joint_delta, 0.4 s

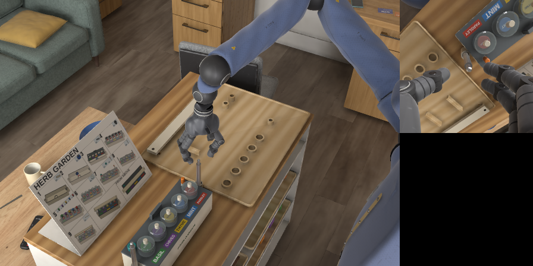R joints 118 27 -114 111 -68 18 126, 715 -64 231, 3 5 -100, 68 73 6, 53, tips 0 -38 177, 15 37 178, -15 37 178. Torso joints 666. Base. Camera 131 930 1407, 37 -63 -68, -86 -51 0

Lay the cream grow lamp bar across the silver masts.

R516515465450503532282501t500500500i500500500m500500500 B500500500
